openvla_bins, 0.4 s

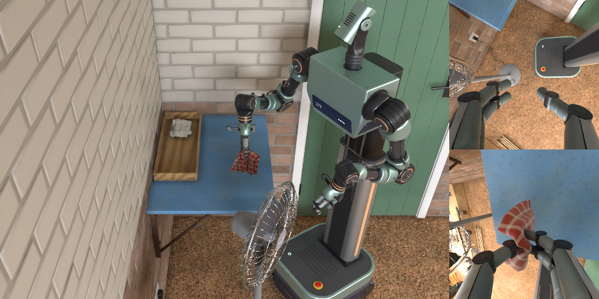R 92 17 2118, 2 94 34, 0 -34 94, 0, tips 0 -9 144, 12 7 146, -12 6 146. L 397 233 1907, -21 65 73, 88 -20 43, 42, tips 0 30 146, 12 -29 146, -12 -29 147. Base. Camera 2322, -1 -78 -63

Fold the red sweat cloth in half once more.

128 152 143 94 126 130 0 128 128 128 128 128 128 128 128 128 128 128 128 128 128 128 86 128 128 128 128 128 128 128 128 128 128 128 128
